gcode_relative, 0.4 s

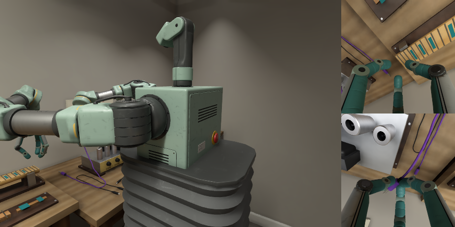R 617 11 157, 24 -5 -97, 22 98 0, 6, tips 0 -14 145, 7 7 143, -3 8 143. L 594 229 182, 5 -1 -100, 11 99 0, 32, tips 0 24 147, 21 -12 146, -20 -12 147. Base. Camera -267 516 482, 54 -82 -17, -83 -55 1

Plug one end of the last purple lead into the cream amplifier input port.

T1 G91 G1 X-18.7 Y-70.8 Z49.0 A0.0 B0.0 C0.0 S18.1
T2 G91 G1 X27.9 Y-74.9 Z-31.5 A0.0 B0.0 C0.0 S31.8
